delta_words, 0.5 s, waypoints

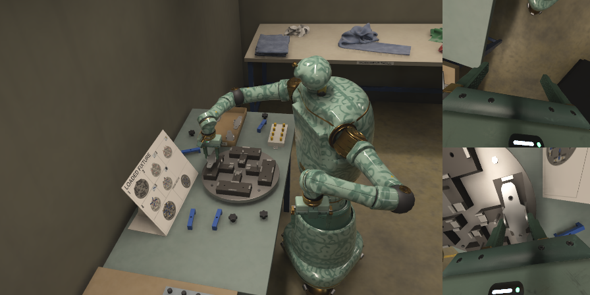R -153 1178 1477, 1 100 1, -97 1 24, 45. L 223 1081 925, 0 100 0, 100 0 -7, 110. Base. Camera 2126, -6 61 79, 100 9 0

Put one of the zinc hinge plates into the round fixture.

R right 1 down 23 near 1 tipleft 1 close 10 B500500500
